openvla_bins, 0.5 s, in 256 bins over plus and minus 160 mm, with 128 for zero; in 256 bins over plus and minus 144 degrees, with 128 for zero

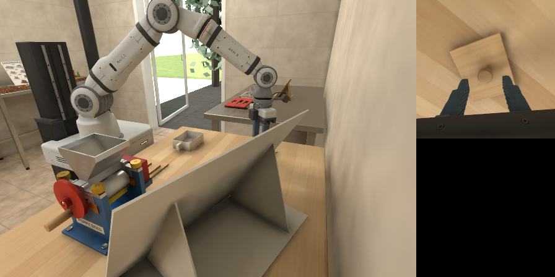R 195 -3 822, 2 92 39, 31 37 -88, 48. Base. Camera 1245, -2 -92 -39

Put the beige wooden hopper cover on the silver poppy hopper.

129 155 139 128 128 128 111 128 128 128
